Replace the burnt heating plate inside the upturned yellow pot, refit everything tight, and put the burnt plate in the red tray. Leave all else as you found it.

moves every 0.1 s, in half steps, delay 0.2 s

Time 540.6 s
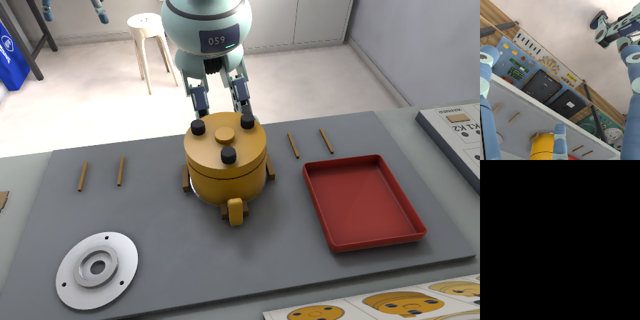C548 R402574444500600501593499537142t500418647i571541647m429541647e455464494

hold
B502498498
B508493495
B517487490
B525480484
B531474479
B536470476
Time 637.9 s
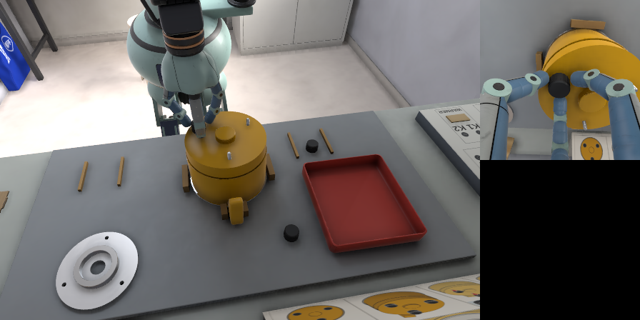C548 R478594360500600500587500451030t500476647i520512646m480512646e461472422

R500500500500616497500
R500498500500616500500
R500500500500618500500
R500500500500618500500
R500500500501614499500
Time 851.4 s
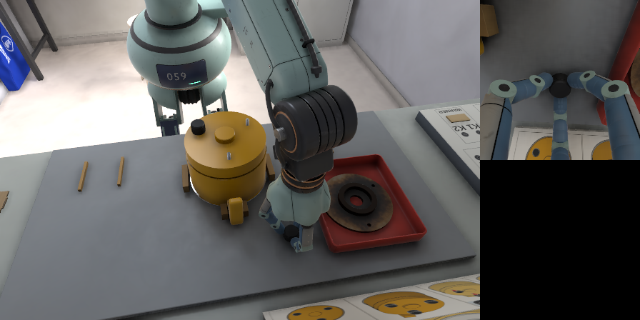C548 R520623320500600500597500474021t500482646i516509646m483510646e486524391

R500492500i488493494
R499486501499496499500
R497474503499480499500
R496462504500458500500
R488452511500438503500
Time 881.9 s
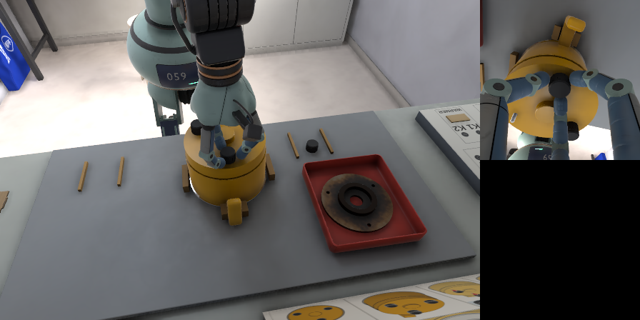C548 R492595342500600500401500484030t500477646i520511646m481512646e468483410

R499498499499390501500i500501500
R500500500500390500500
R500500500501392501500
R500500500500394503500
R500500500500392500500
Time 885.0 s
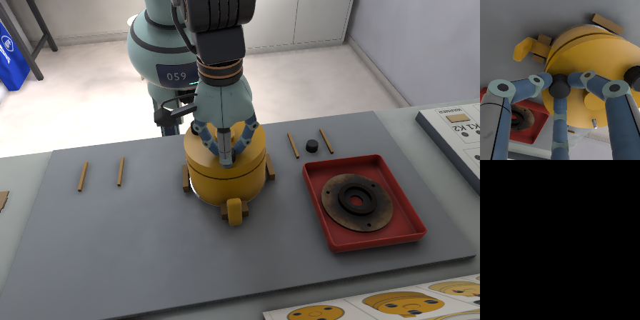C548 R492595342500600500501500600024t500480647i516509647m482511647e468483410

R500500500500584500500t500508497i493496496m509494496
R500500500500602500500t500509497i490495495m512493495
R500500500500612500500t500508496i489495494m512492494
R500498500500614500500t500509497i487495494m512492494
R500498500499614499500t500509496i487495493m513491493
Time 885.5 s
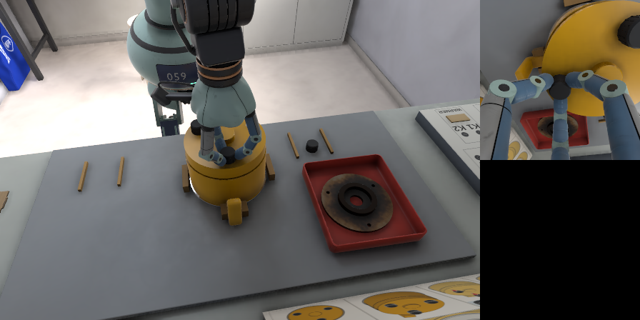C548 R492595342500600500571500571020t500483646i516507646m484510646e468483410

R500498500499614499500
R501498499501614499500
R500498497501614499500
R499498499500616500500
R499498499500614500500i485496493
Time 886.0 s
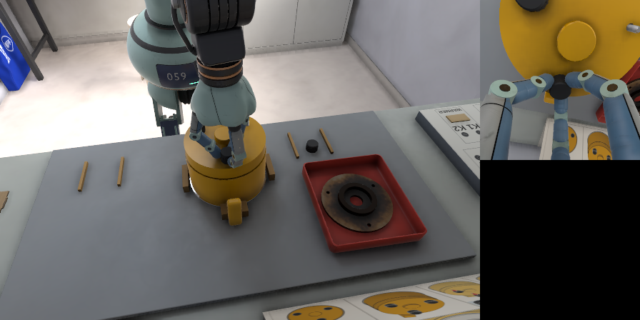C548 R492595342500600500592500460019t500483646i516507646m485511646e469483410

R499498499499614499500
R499498499499614499500
R499498499501614499500i485497493m511490493
R499498499501616499500
R496498498499616499500
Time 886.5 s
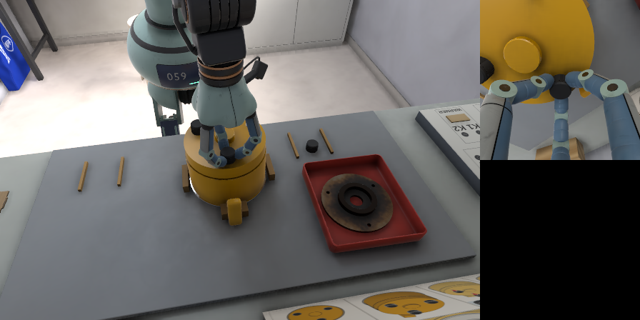C548 R493595342500600500518500402019t500483646i516507646m485511646e469483410

R497498500500614500500
R497498500500614500500
R497498500500614500500i484499493m510489493
R497498500500614500500
R497498500500614500500
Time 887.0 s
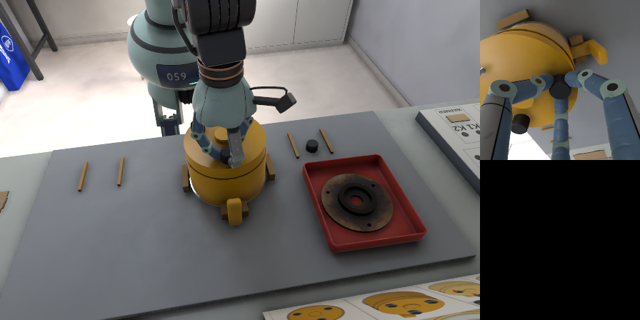C548 R493595342500600500415500448019t500483646i517506646m486511646e469483410

R497498500499604499500i484501494m509488494
R500500500500496500500
Rt501509496i482504494m507485494
hold
Rt501509496m511487493
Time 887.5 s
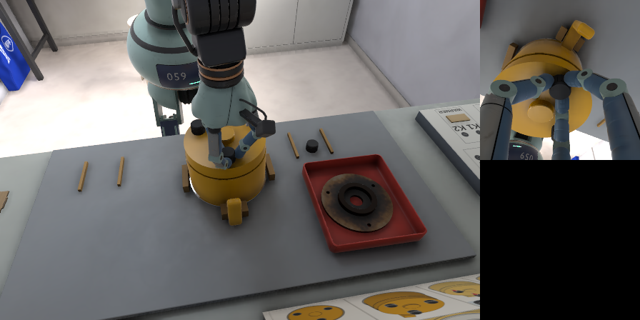C548 R493595341500600500403500475019t500483646i515506645m484510646e469484410

R497500503500500500500
Rt501508496i488498495m511490494
Rt500504499i494500498m505495498
Rt500499500i500501500m499500500
Rt500498500i502502500m498501500
R500500503t500496500i503503500m496502500
Rt500494500i505505500m494502500
Ri505506500m496501500
Ri503504500
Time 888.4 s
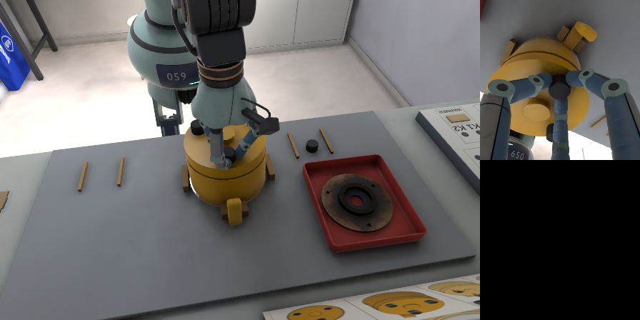C548 R493595342500600500403500475026t500479646i519508646m481512646e469483410

hold
hold
hold
R500494500
R500488500
R500480500
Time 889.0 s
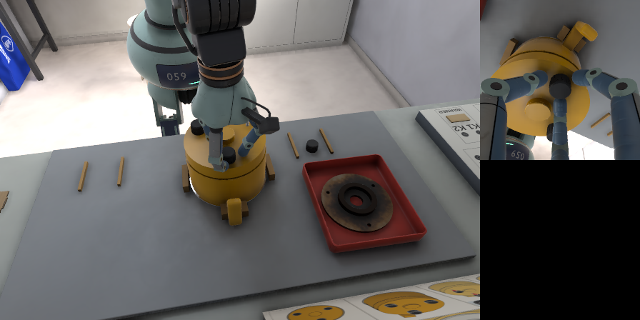C548 R493594342500600500403500475035t500475646i522512646m478513646e469483410

R500472500
R514472509500484500500
R532478522500460500500
R550488536500436500500
R565500546500418500500
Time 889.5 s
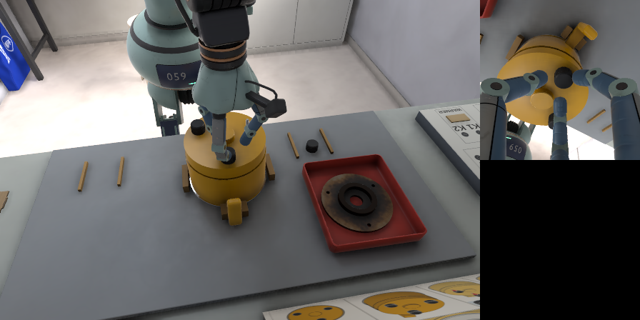C548 R497588345500600500411500455035t500475646i522512646m478513646e469480414

R573512552501410501500
R575518554500410500500
R576524555500410500500
R576530555500408500500
R573538552501410499500
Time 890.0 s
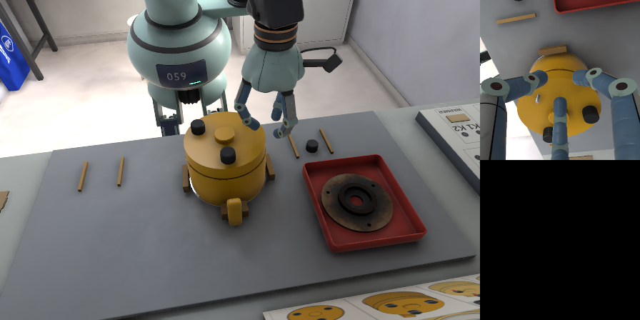C548 R517592360500600499476499403035t500475646i522512646m478513646e477479419

R569544548501410499500
R564552545500410500500
R558560542500410500500
R546560531500408500500
R529558519500408500500
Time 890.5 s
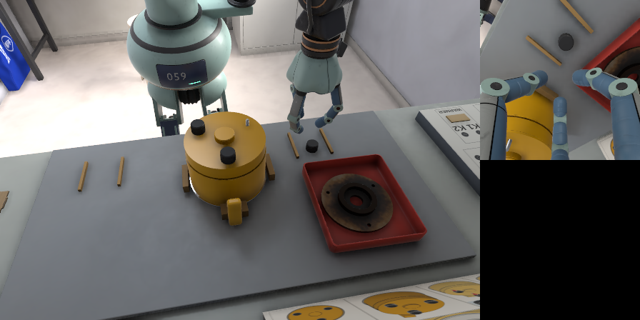C548 R534605372500600500551500414035t500475646i522512646m478513646e489484419

R515548510501420499500
R507536504501438499500
R501522501499460499500
R500508500499484499500
hold
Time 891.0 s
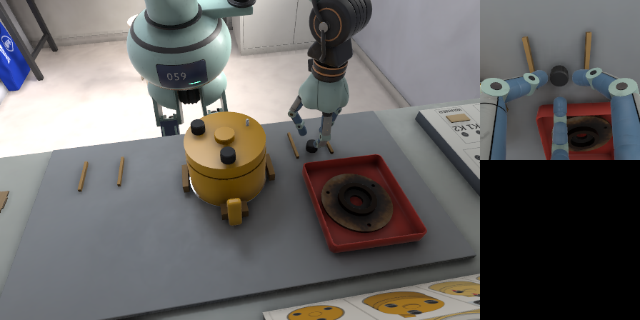C548 R538616375500600500593500464035t500475646i522512646m478513646e494490416

hold
R499508499
R497518497
R499522496
R500520497
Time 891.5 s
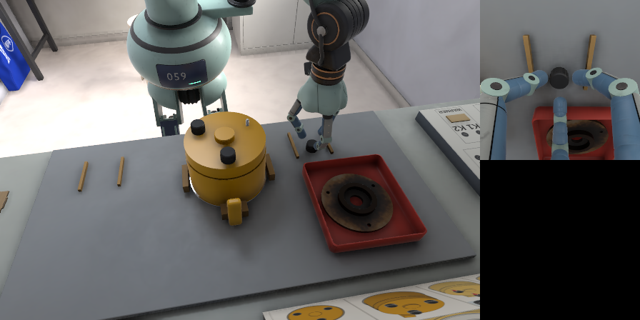C548 R538618375500600500594500465035t500475646i522512646m478513646e494492416

R500516500
R500512500
hold
R500502500
hold
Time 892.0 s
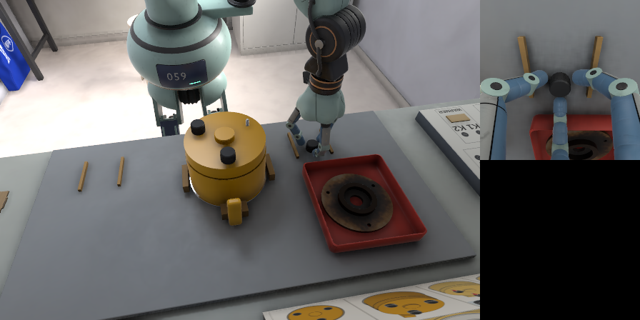C548 R538622374500600500594500465035t500475646i522512646m478513646e496494414

hold
Rt500504500i497499500m504498500
hold
Rt500504500m504498500
Rt500504500i497498500m504498500
Rt500504500m504498500
Rt500504500i497498500m504497500
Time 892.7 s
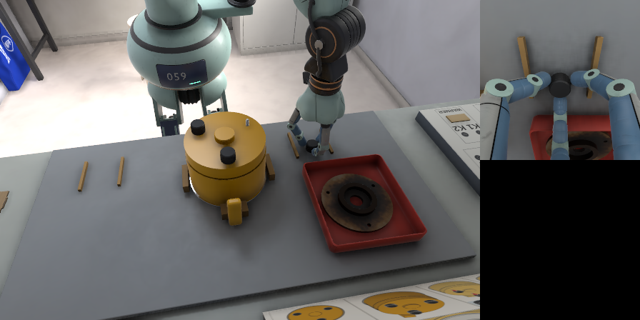C548 R538622374500600500594500465025t500480646i519511646m483510647e496494414

Rt500499500i497498501m500499500
Rt500502499i498499499m503498498
Rt500507497i493496497m508495496
Rt500511495i490494494m513493493
R500498500t500508497i492496496m510494496
R500490500m509494496
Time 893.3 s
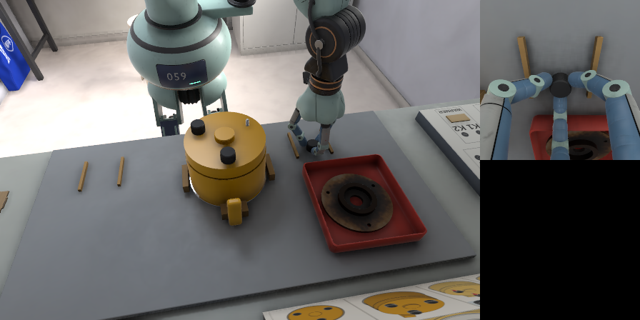C548 R538622374500600500594500465021t500482646i517510646m485509646e496494414

R496480498500488500500m508494496
R487470498499464501500i493495496
R476458495499440501500
R465448492501422501500
R454442488501412501500t500509496i491494496m511494495
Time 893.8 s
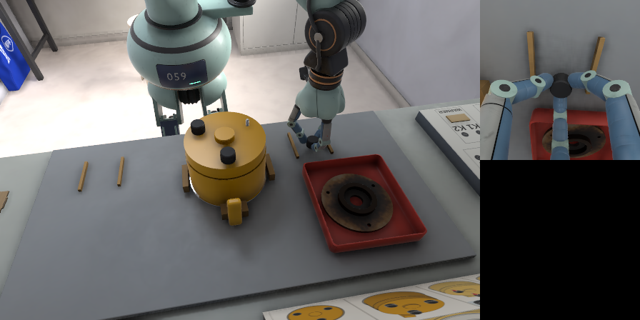C548 R535616374500600499600500491020t500482646i517509645m485509646e492489416

R444434487500408500500t500510496i489494495m512493494
R437430485499408501500t500511495i489493494m513493493
R434432485500408503500m512492493
R433434483500406503500t500510495
R431438482501408501500
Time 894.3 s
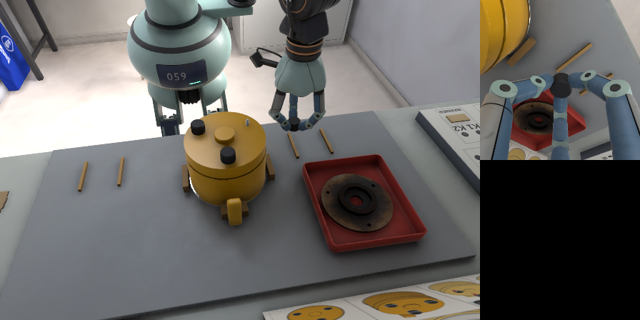C548 R521600370500600500578500563020t500483646i517509645m486509646e479477422

R433448483501408501500
R441464487499408501500
R455482490499416501500
R471502492500430503500
R485512495500452503500
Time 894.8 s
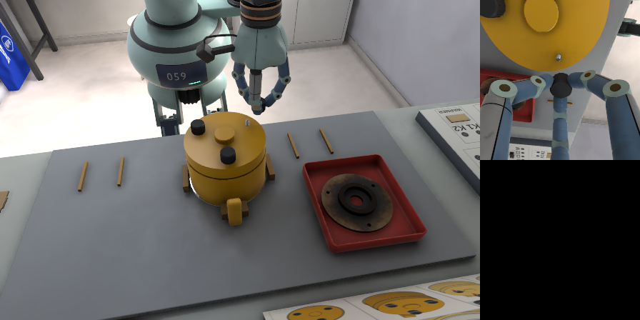C548 R504586366501600500502500600020t500483646i517509645m486509646e469471427

hold
R499502501500496500500t500509496i491495496m510494495
Rt500507497i493496497m508495496
hold
R502500496
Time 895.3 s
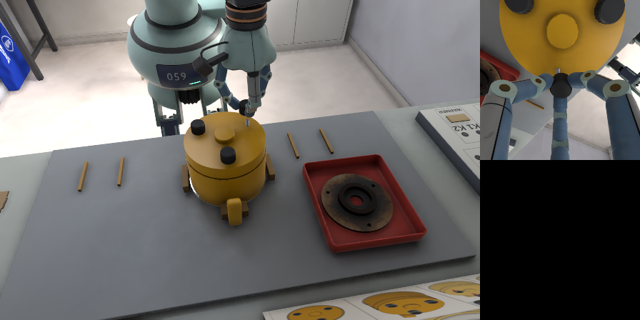C548 R501587365500600500474500597020t500483646i517509646m486509646e469471426

R504500493
R504502493
R502504496
R500508497
R500510500
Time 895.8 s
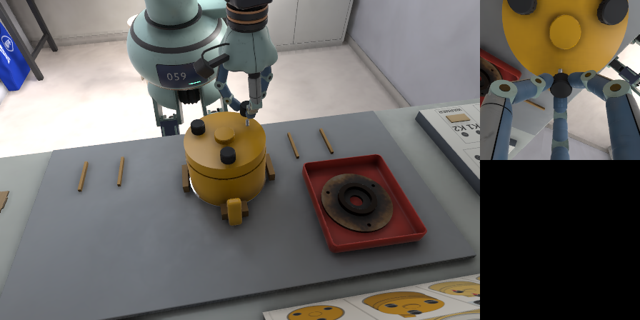C548 R501588364500600500474500597020t500483646i517509646m485509646e469472425

R500512500
R500512500
R500512500
R500510500
R500510500
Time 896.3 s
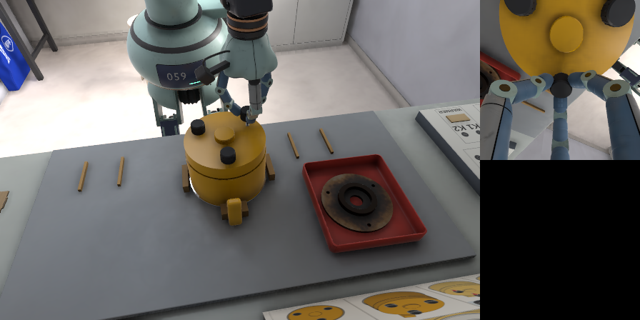C548 R501591364500600500474500597020t500483646i517509646m485509646e470473424

R500510500
R500508500
R500506500
R500504500
R500504500
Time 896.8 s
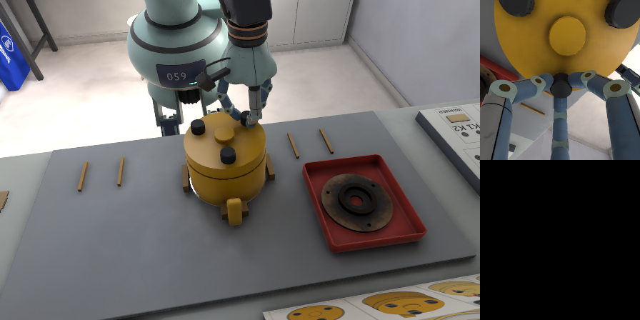C548 R501593364500600500474500597020t500482646i517509646m485509646e470474423

hold
R500502500
hold
Rt500507497i491494496
Rt500508496i490493495m510494495
Rt500509496i489492494m511493494
Rt500510496i488492494m512492494
R500502500t500507497i491494496m508494496
R500502500500514500500
R500502500500536500500t500508496i490493495m509494495
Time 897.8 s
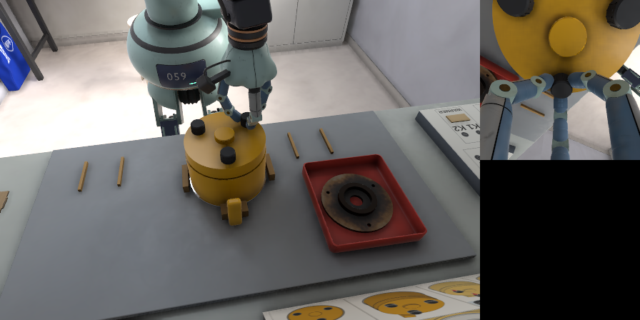C548 R501594364500600500474500597020t500483646i517510646m486509646e471474422

R500502500500564500500t500509496i488493494m511493495
R500502500501588499500t500510496m511492494
R500500500501604499500
R500500500500612500500
R501500501500616500500
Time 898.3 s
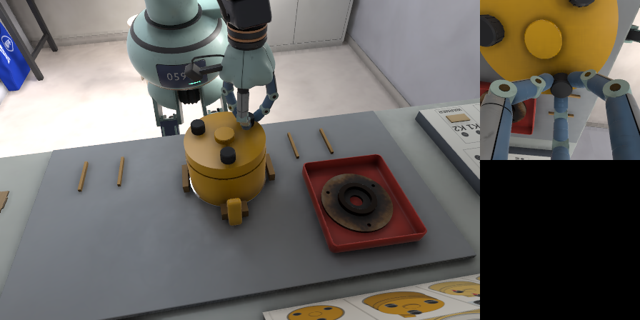C548 R501594364500600500539500592020t500483646i517509646m486509646e470474422

R501500501501618499500
R501500501501618499500
R501500501501616499500
R501500501501618499500
R503500500500616500500
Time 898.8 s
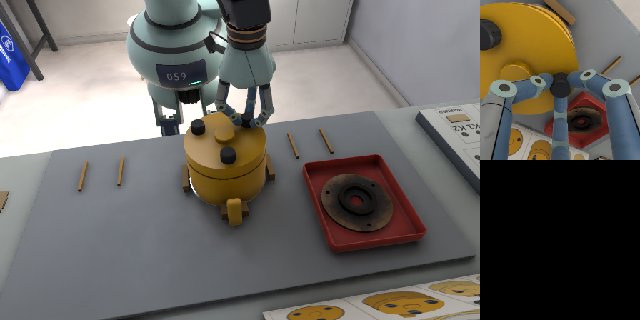C548 R501594364500600500600500506020t500482646i517508646m486509646e470474422

R504500502499616499500
R504500502499618499500
R503500500500616497500
R504500499500616497500
R504500499499618499500
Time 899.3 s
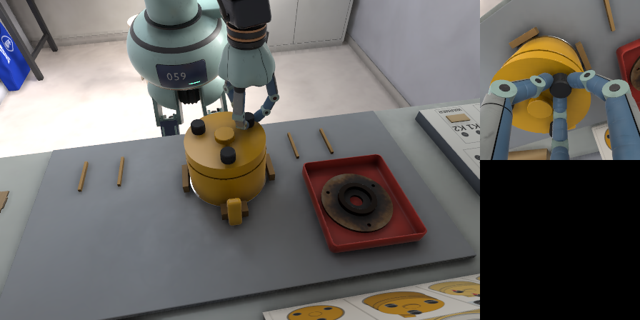C548 R501594364500600500540500408020t500482646i516509646m485508646e470474422

R504500499500618500500
R503500497500616497500
R503500497499618499500
R503500497499616499500
R503500497499616499500
